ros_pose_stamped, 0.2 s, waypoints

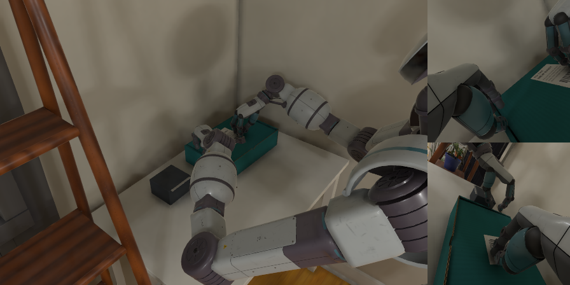R 801 -271 106, 12 23 -97, 42 87 26, 0, tips 19 56 150, 32 63 154, 5 63 154. L 841 -69 118, 37 -16 -92, -86 32 -40, 16, tips 21 -40 153, 29 -76 155, 6 -76 154. Base. Camera 7 776 999, 55 -60 -58, -74 -67 -1
right_pose: {position: {x: 0.8014, y: -0.2705, z: 0.1064}, orientation: {x: 0.224, y: 0.966, z: 0.126, w: 0.034}}
right_gripper: {position: 0.0000}
right_thumb: {thumb_x: 0.0187, thumb_y: 0.0560, thumb_z: 0.1501}
right_index: {index_x: 0.0316, index_y: 0.0626, index_z: 0.1540}
right_middle: {middle_x: 0.0048, middle_y: 0.0630, middle_z: 0.1542}
left_pose: {position: {x: 0.8412, y: -0.0686, z: 0.1178}, orientation: {x: -0.558, y: 0.804, z: -0.174, w: 0.107}}
left_gripper: {position: 0.0163}
left_thumb: {thumb_x: 0.0213, thumb_y: -0.0396, thumb_z: 0.1525}
left_index: {index_x: 0.0294, index_y: -0.0763, index_z: 0.1549}
left_middle: {middle_x: 0.0056, middle_y: -0.0763, middle_z: 0.1545}
base: {forward: 0.0000, left: 0.0000, turn_left: 0.000}

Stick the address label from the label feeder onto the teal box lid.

right_pose: {position: {x: 0.8015, y: -0.2644, z: 0.1044}, orientation: {x: 0.223, y: 0.966, z: 0.128, w: 0.034}}
right_thumb: {thumb_x: 0.0229, thumb_y: 0.0699, thumb_z: 0.1442}
right_index: {index_x: 0.0293, index_y: 0.0488, index_z: 0.1479}
right_middle: {middle_x: 0.0059, middle_y: 0.0563, middle_z: 0.1509}
left_pose: {position: {x: 0.8418, y: -0.0683, z: 0.1144}, orientation: {x: -0.564, y: 0.800, z: -0.174, w: 0.103}}
left_gripper: {position: 0.0205}
left_thumb: {thumb_x: 0.0213, thumb_y: -0.0359, thumb_z: 0.1543}
left_index: {index_x: 0.0294, index_y: -0.0764, index_z: 0.1548}
left_middle: {middle_x: 0.0056, middle_y: -0.0761, middle_z: 0.1541}
base: {forward: -0.0004, left: 0.0000, turn_left: 0.000}
